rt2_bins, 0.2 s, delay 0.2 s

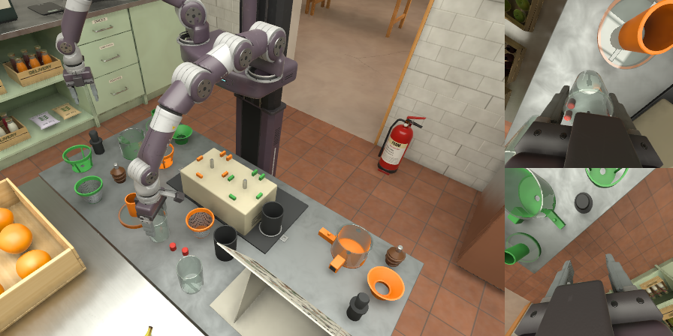R 460 -397 194, -1 0 -100, 90 -43 -1, 62. L 579 222 69, 0 0 -100, -88 -48 0, 71. Base. Camera 851 843 903, -55 -48 -68, -68 73 4

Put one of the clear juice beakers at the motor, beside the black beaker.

0 128 128 128 128 128 128 87 122 129 148 128 128 132 90 128 128 128
